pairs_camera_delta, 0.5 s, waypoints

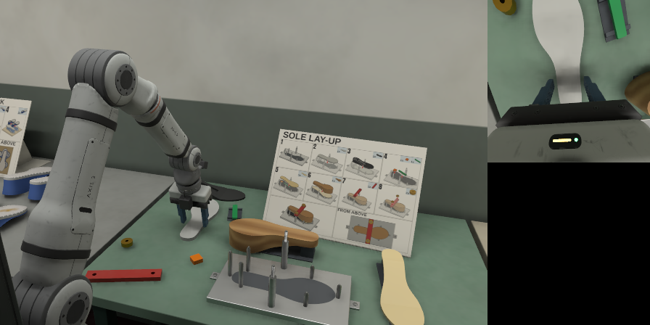R -146 170 1173, 4 83 56, 96 13 -26, 59. Base. Camera 631, 2 -93 -38

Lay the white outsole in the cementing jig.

position x=+0 y=+11 z=+5 rotation rx=-0.1 ry=+0.0 rz=+0.0 | base forward=+0 left=+0 turn_left=+0.0
